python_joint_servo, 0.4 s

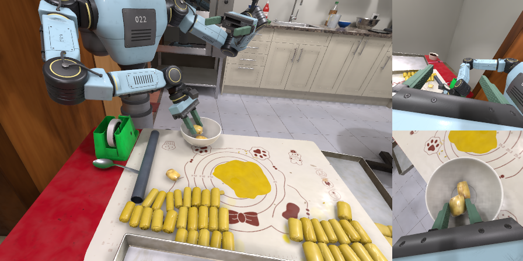R joints 65 23 -92 108 -144 71 78, 441 11 51, 47 25 -85, 28 -95 -13, 36. L joints 45 50 -28 112 -50 55 -41, 416 115 388, 5 -100 -7, -99 -6 11, 110. Torso joints 172. Camera 885 -445 472, -58 59 -56, 68 73 7
right.servo_j([1.132, 0.394, -1.602, 1.883, -2.517, 1.235, 1.362])
right.gripper.move(0.036)
left.servo_j([0.794, 0.869, -0.492, 1.963, -0.875, 0.966, -0.708])
left.gripper.move(0.110)
torso.move(0.172)

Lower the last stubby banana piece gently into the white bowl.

right.servo_j([1.129, 0.394, -1.603, 1.882, -2.519, 1.232, 1.363])
right.gripper.move(0.050)
